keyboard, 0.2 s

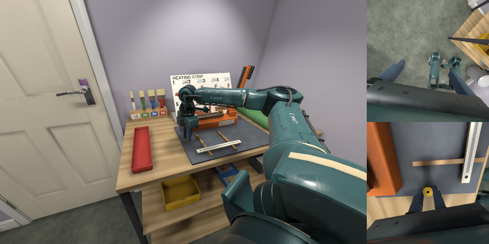R 17 346 467, 0 100 0, 47 0 -88, 23. L -394 164 -70, 0 100 0, 74 0 67, 110. Base. Head -42 29. Camera 383, 0 49 87, 100 0 0

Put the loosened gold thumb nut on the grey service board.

R> f9 e1 z13
